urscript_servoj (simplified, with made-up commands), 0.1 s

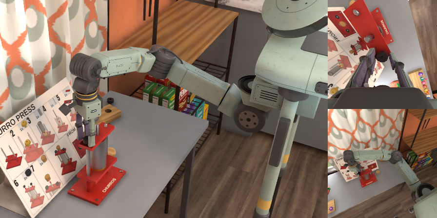R joints -1 107 -76 77 -75 107 22, 649 373 234, 0 0 -100, -86 50 0, 37. Torso joints 574. Base. Camera -10 1414 1147, 31 -78 -55, -91 -41 7
servoj([-0.0138, 1.8761, -1.3349, 1.3390, -1.3126, 1.8609, 0.3843])
rq_move(176)
set_torso([0.574])
set_base([0.000, 0.000, 0.0000])

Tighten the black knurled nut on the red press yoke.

servoj([-0.0154, 1.8761, -1.3352, 1.3369, -1.3134, 1.8630, -0.1222])
set_base([0.000, 0.000, -0.0001])
